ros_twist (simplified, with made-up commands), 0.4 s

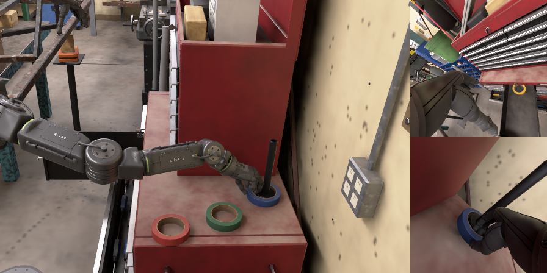R 543 -730 182, 17 -16 -97, 69 -69 23, 18, tips 12 25 104, 20 55 105, 6 56 106, -8 36 47, -18 35 43. L 405 -73 567, 0 0 -100, -100 0 0, 81, tips 13 10 103, 18 -89 104, 3 -90 105, -11 -90 102, -24 -88 86. Camera -353 -1263 955, 68 54 -50, 65 -76 5

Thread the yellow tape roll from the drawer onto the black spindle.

right_twist: {linear: {x: 0.000, y: 0.002, z: 0.020}, angular: {x: 0.00, y: 0.00, z: 0.00}}
right_gripper: {position: 0.021}
right_thumb: {thumb_x: 0.000, thumb_y: -0.005, thumb_z: 0.000}
right_index: {index_x: 0.000, index_y: 0.003, index_z: 0.000}
right_middle: {middle_x: 0.000, middle_y: 0.000, middle_z: 0.000}
right_ring: {ring_x: 0.000, ring_y: 0.000, ring_z: 0.003}
right_little: {little_x: -0.001, little_y: -0.003, little_z: 0.005}
left_twist: {linear: {x: 0.000, y: 0.000, z: 0.000}, angular: {x: 0.00, y: 0.00, z: 0.00}}
left_gripper: {position: 0.081}
left_thumb: {thumb_x: 0.000, thumb_y: 0.000, thumb_z: 0.000}
left_index: {index_x: 0.000, index_y: 0.000, index_z: 0.000}
left_middle: {middle_x: 0.000, middle_y: 0.000, middle_z: 0.000}
left_ring: {ring_x: 0.000, ring_y: 0.000, ring_z: 0.000}
left_little: {little_x: 0.000, little_y: 0.000, little_z: 0.000}
